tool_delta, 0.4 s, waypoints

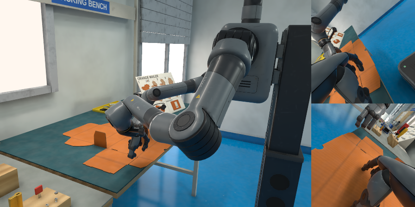R -60 463 1109, 0 100 -1, -48 -1 -88, 64, tips 17 -9 122, 28 99 125, 6 44 75, -13 40 67. L -55 425 864, 3 100 6, -41 6 -91, 27, tips 18 -17 107, 27 -76 109, 6 -44 75, -13 -40 67. Base. Camera 1299, 1 24 97, 100 -4 0

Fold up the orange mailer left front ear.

R501495511502500500485t499504501i499489502m500500500r500500500 L497501534505501501501t500500500i500500500m500500499r500500499 B500500500
